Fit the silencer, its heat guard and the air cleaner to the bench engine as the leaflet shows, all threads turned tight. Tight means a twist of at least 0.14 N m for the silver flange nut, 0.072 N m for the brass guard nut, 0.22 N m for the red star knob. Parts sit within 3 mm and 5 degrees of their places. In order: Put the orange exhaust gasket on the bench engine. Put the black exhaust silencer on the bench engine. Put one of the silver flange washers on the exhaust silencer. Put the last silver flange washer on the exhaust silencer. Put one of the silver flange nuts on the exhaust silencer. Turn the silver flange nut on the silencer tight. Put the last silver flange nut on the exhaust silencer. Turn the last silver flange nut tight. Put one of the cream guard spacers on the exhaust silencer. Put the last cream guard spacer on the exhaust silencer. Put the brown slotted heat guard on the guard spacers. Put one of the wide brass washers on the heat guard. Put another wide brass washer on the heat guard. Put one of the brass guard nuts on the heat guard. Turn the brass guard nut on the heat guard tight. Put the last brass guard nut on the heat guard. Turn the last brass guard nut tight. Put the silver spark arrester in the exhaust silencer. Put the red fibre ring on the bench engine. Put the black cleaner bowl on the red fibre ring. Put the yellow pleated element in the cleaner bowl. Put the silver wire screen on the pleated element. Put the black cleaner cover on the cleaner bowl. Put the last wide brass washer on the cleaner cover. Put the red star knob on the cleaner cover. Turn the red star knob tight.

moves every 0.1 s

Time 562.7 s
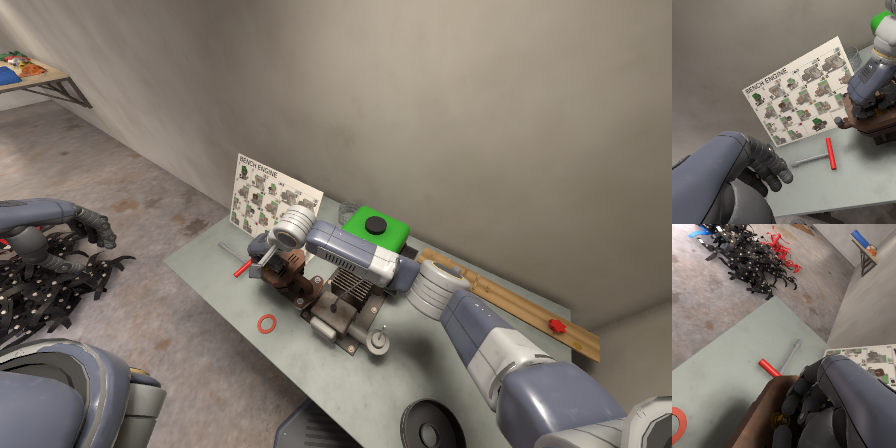C547 R456637333501600500408501538002t517534606i518559608m507543572r490540564l478539558e552604299 L400580303501600500475500403035t515478624i521428626m504428625r487427621l472426610e383593239 E505547

R499499499500455501500t500502500i500497500m500500503l500500502e496483510
R499499499500465501500t500500499i500499499
R500498500500480501500t500503499i500497499m500500499r500500499l501500499
R501499499500504501500t501506497i501494497m500500497r500500497l501500497
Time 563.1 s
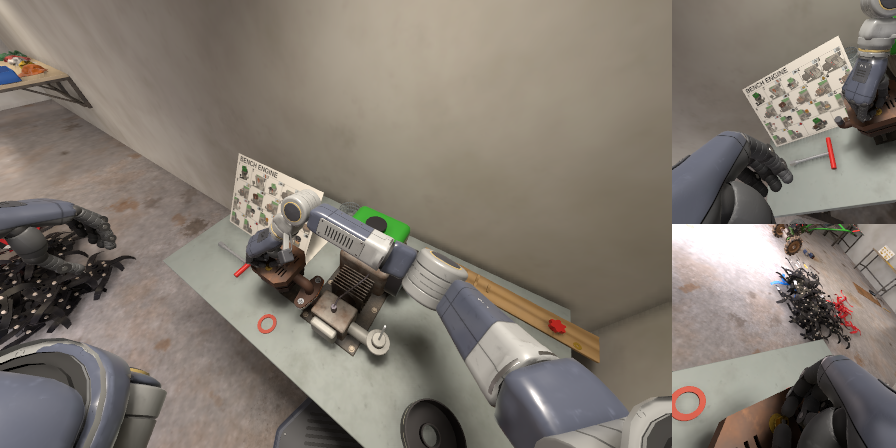C547 R456637333500600500400500498000t518535606i519557607m507543573r490540565l479539558e550599302 L400580303501600500475500403035t515478624i521428626m504428625r487427621l472426610e383593239 E505547

R502499498500527500500t501507497
R502500498500539500500t501507497i501494498m500500497r500500497
R502500498500544500500i501493497m500500497r500500497l501500498
R502500498500547500500m500500497l501501498
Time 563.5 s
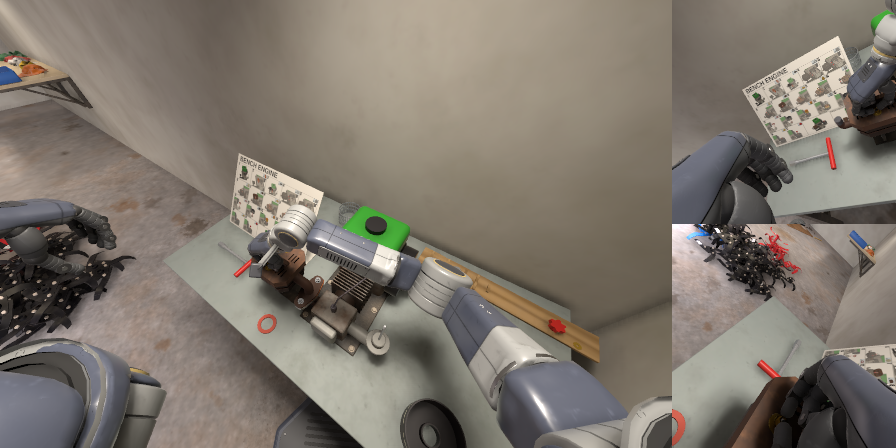C547 R456636333500600500416500555000t518536606i518557608m507543569r490540561l479539555e553603300 L400580303501600500475500403035t515478624i521428626m504428625r487427621l472426610e383593239 E505547

R501501498500549500500m500500497r500500497l500501498
R501501498500547500500t501504498i501495497m500500499r500500499l500500499
R501500498500541500500t500501500i500499500m500500501r500500501l500499501
R501500498501525500500t500499500i500501500m500500502
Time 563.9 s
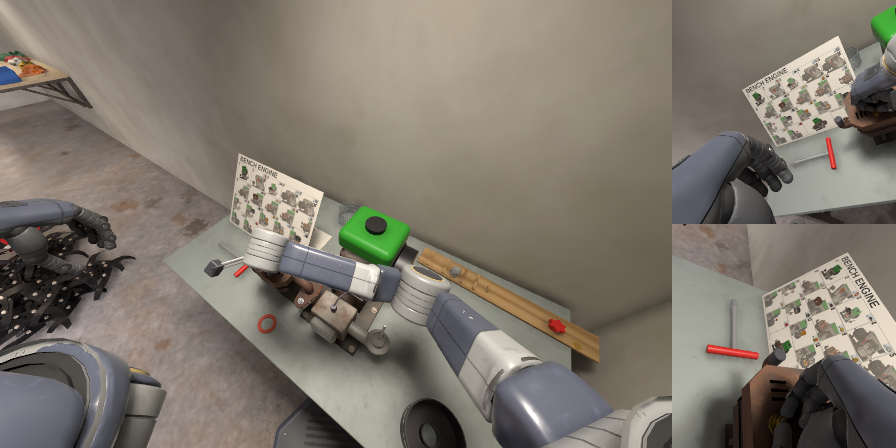C547 R457636333500600500465500594000t517536606i518557608m507543568r491540561l479539555e543605297 L400580303501600500475500403035t515478624i521428626m504428625r487427621l472426610e383593239 E505547

R500501499501489499500t500497500i499503500
R500501499500459499500t501496500i500504500e526499506
R502500500500451500500
R502498500500451500500t500502501i500497500m499500505r499500505l500500504
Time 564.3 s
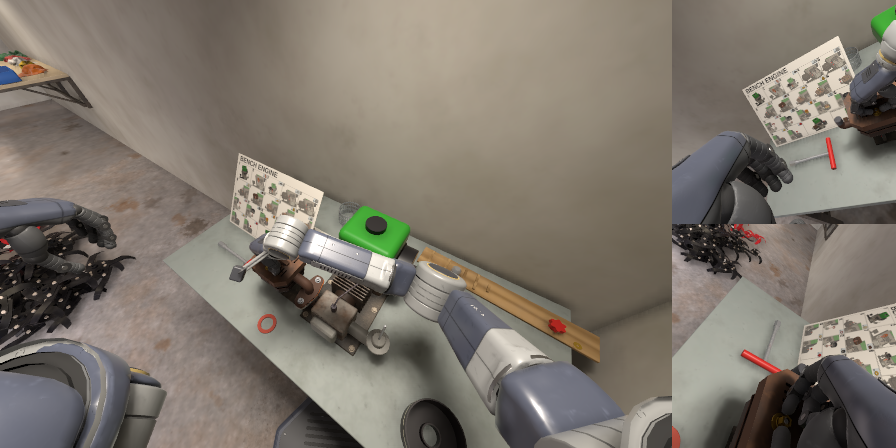C547 R456637332501600500421501561005t518532606i518561608m507543569r491540561l479539555e550604299 L400580303501600500475500403035t515478624i521428626m504428625r487427621l472426610e383593239 E505547

R500498500500452500500t500504501
R499498500500454501500
R499499499500460502500t500503500i500501500e495484509
R500498499500471501500t500501498i501497498
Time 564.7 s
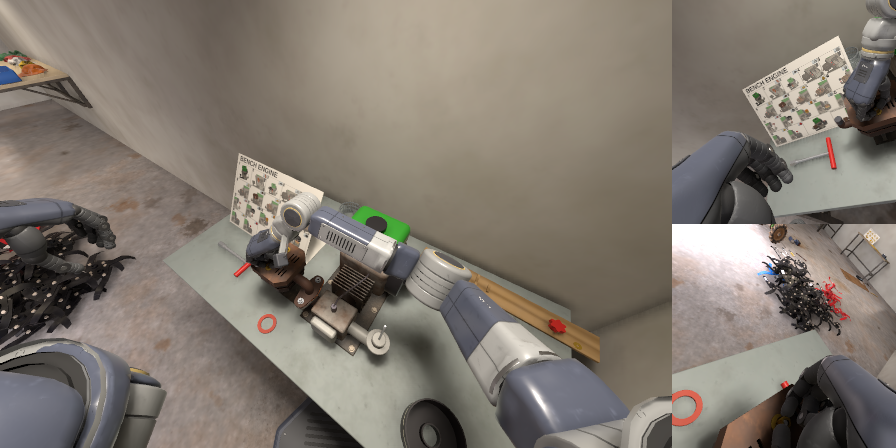C547 R456637333500600500400500502001t518535607i518558608m506543574r490540566l479539559e551599302 L400580303501600500475500403035t515478624i521428626m504428625r487427621l472426610e383593239 E505547

R501498500501492500500t500504497i501495497m500500498r500500497l500500498
R501499499500517500500t500506496i501492496m501500497l501500497
R502500499500533500500t501506497i501494497
R502500499500541500500t501507497i501493497m500500497r500500497l501501497e505512493
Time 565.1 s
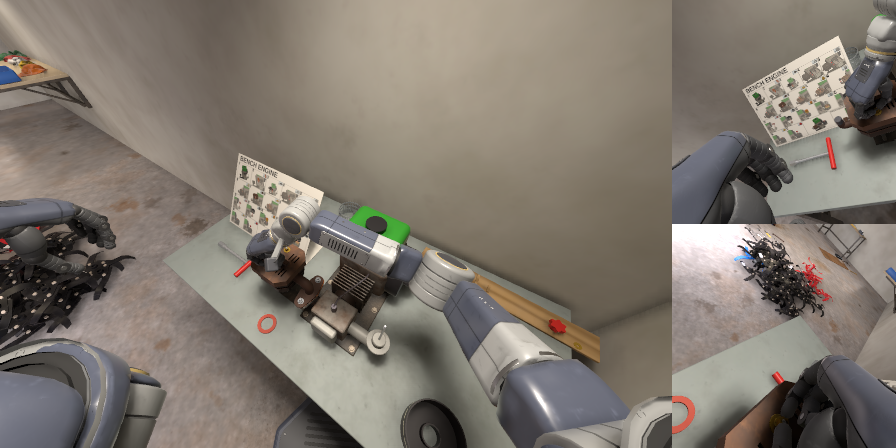C547 R456636333501600500405501531000t518535606i519557607m507543571r490540563l479539557e553599302 L400580303501600500475500403035t515478624i521428626m504428625r487427621l472426610e383593239 E505547

R502500499500544500500m500500497
R502500498500546500500m500500497r500500497l500500498
R502500498500548500500l500500498
R502500498500545500500t500503498i500497498r500500499l500500499
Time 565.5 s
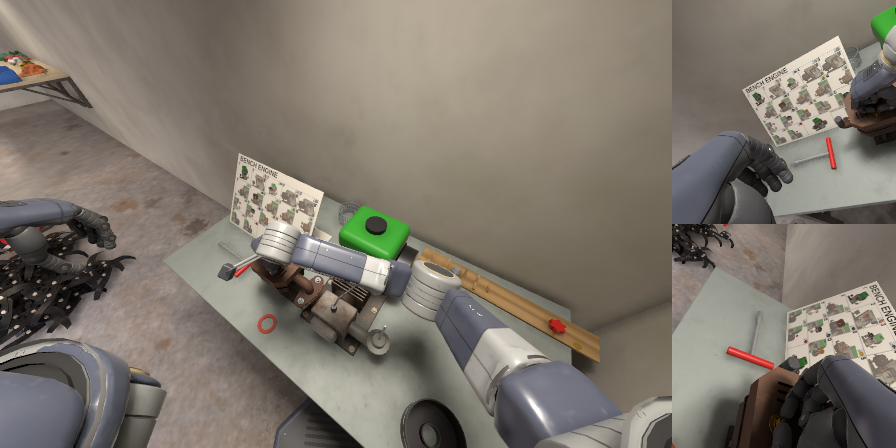C547 R457636333500600500447500585000t518536606i519556608m507543568r490540560l479540554e548604299 L400580303501600500475500403035t515478624i521428626m504428625r487427621l472426610e383593239 E505547

R501500498500538500500t500499500i500501500m500500501r500500501l500500501
R501500498500511500500t500498500i500502500e492497500
R501500499500474499500t500497500i499503500
R501500500500453499500t500497500m500500501
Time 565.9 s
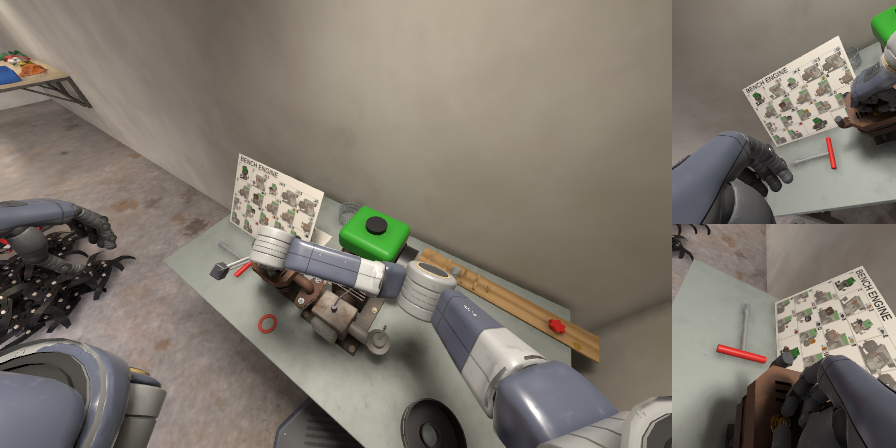C547 R457637333501600500451501587002t517534606i518558608m507543569r490540561l478540555e546604299 L400580303501600500475500403035t515478624i521428626m504428625r487427621l472426610e384593239 E505547

R501500500500450500500i499503500m500500501r500500501
R500499499500452501500t500504500i500497500m500500506r500501505l501499505e516492507
R499499499500453501500
R499499499500455501500e497485509
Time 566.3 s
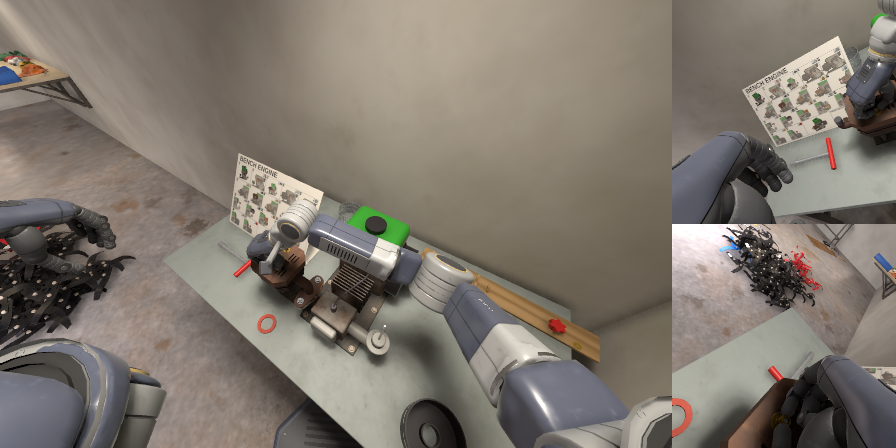C547 R456637333501600500403501523000t517535606i518558608m507543574r490540566l479539559e553601301 L400580303501600500475500403035t515478624i521428626m504428625r487427621l472426610e383593239 E505547

R499498499500464501500t500499500i500499500r500500501
R500498499500478501500t500502498i500497498m500501499r500500499l500501499
R501498499500502501500t500505497i501495497m500500497r500500497l501500497
R502499499500524500500t501507496i502494496
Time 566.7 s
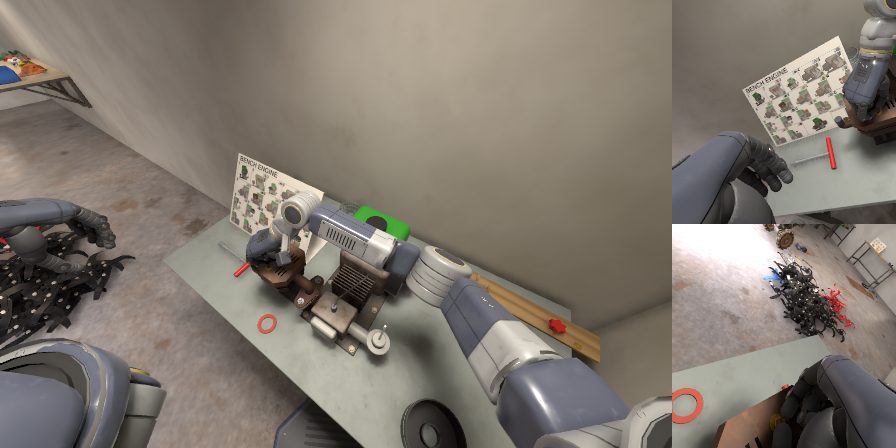C547 R456636333500600500400500508000t517535606i519556607m507543572r490540564l479539558e552598303 L400580303501600500475500403035t515478624i521428626m504428625r487427621l472426610e383593239 E505547

R502500498500537500500i501495497m500500497r500500497l501500497e505516491
R502500499500544500500t501507497i501493497m500500497r500500497l501500497e497520487
R502500498500547500500m500500497
R502500498500550500500m500500497r500500497l500500498
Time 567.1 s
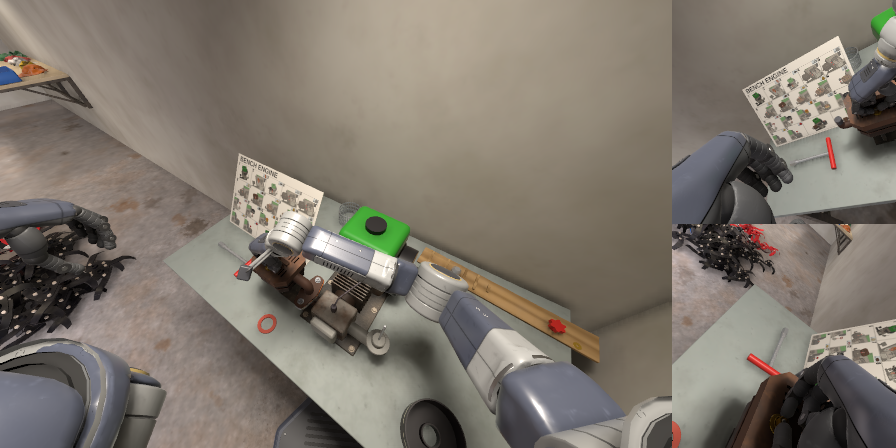C547 R456637333500600500427500568000t517536606i519557608m507543569r490540561l480539555e551605299 L400580303501600500475500403035t515478624i521428626m504428625r487427621l472426610e383593239 E505547

R502500498500549500500t501504498i501495498m500500499r500500499
R502500498500542500500t500501499i500499499m500500501r500500501l500500501
R501500498500531500500t500499500i500501500m500500502
R501500498500516499500t500497500i500503499
